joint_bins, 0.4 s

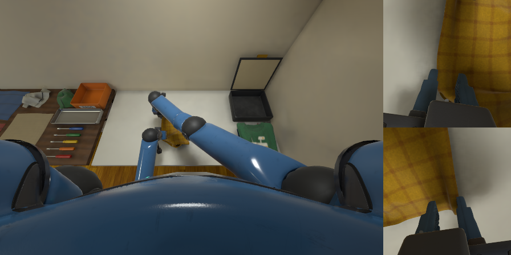R joints -42 52 27 -5 -74 -137, 566 193 42, 13 0 -99, 0 100 0, 29. L joints -5 -16 120 -2 -80 5, 428 192 37, 42 -1 -91, 0 -100 1, 28. Torso joints 670. Base. Head 0 63. Camera 94 0 796, 45 0 -89, 0 -100 0

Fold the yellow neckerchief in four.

130 111 182 128 91 129 77 130 128 152 125 104 133 77 128 128 128 128 128 128
